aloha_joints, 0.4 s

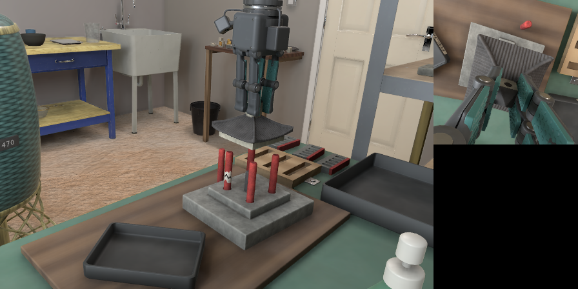R joints 138 4 49 77 -33 -77 66, 776 102 222, 0 0 -100, 33 95 0, 21. Torso joints 514. Camera 1028 -505 387, -44 83 -36, 87 48 5
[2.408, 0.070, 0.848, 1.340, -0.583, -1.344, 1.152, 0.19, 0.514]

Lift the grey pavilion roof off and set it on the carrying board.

[2.448, -0.008, 0.902, 1.377, -0.541, -1.322, 1.254, 0.00, 0.515]
